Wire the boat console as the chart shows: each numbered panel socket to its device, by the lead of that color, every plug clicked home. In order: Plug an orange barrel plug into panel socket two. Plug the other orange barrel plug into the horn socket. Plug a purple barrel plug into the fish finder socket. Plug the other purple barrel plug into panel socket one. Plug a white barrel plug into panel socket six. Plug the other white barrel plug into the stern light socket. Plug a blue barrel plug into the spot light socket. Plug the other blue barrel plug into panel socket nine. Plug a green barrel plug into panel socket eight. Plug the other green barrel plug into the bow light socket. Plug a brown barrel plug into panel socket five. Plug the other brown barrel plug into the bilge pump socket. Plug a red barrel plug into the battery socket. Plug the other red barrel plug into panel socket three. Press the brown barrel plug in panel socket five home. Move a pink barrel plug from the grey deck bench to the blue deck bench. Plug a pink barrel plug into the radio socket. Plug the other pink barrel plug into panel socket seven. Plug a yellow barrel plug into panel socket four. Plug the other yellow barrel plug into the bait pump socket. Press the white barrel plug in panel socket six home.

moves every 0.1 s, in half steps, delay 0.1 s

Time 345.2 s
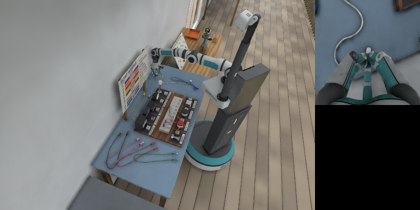C548 R512835651504597476401507513004t500490646i509497646m506507646r494508646l490497646e593749612

R504498497t500498500i506498501m502503500r498503500l497499500
Rr499501500
Ri503499501
Ri500500501
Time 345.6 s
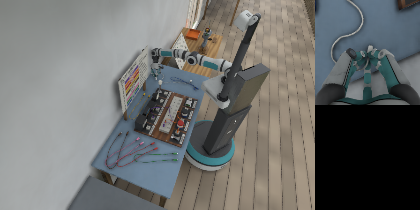C548 R512836652504597476401507513014t500485646i515495646m509512646r491513646l485495646e594751612

Ri498501500
hold
R508496497
hold
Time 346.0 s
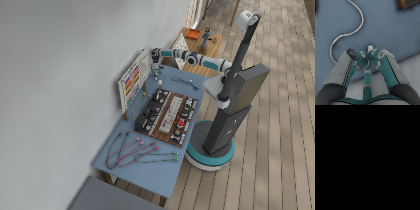C548 R512836652504597477401507513014t500485646i515495647m509512646r491512646l485495646e594751612

hold
hold
hold
R505498493502500502500
